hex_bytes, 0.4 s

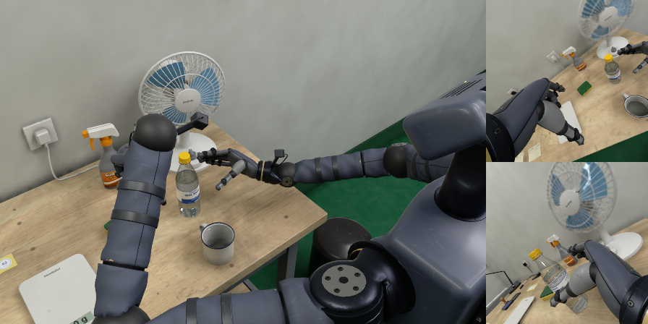R -91 863 950, -88 10 -46, -47 -24 85, 96, tips 15 -12 123, 21 106 124, 4 106 125, -13 107 122, -28 104 102. L -197 649 675, 0 100 0, 62 0 -78, 72, tips 15 12 123, 16 -105 124, 6 -44 75, -10 -40 66, -22 -39 60. Camera 1849, 0 66 75, 100 0 0

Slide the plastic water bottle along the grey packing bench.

6DA7CC8097E28BBAB2000800800800800800800800800800800800800800800800800800800800800800401800800800800800800800800800800800800800800800
